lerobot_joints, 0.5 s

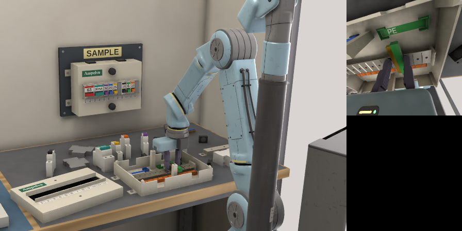R joints 19 15 1 121 -14 50 165, 434 -127 36, 1 0 -100, -29 -96 0, 28. Torso joints 392. Base. Camera -511 980 621, 63 -72 -28, -75 -66 4
{"j1.pos": 19.4, "j2.pos": 15.0, "j3.pos": 0.8, "j4.pos": 121.3, "j5.pos": -13.7, "j6.pos": 50.4, "j7.pos": 165.0, "grip.pos": 39, "t1.pos": 392.0, "forward.pos": 0.0, "left.pos": 0.0, "turn_left.pos": 0.0}

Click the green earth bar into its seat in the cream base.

{"j1.pos": 19.0, "j2.pos": 13.4, "j3.pos": 1.0, "j4.pos": 119.8, "j5.pos": -16.3, "j6.pos": 54.0, "j7.pos": 161.6, "grip.pos": 39, "t1.pos": 392.0, "forward.pos": 0.0, "left.pos": 0.1, "turn_left.pos": 0.0}
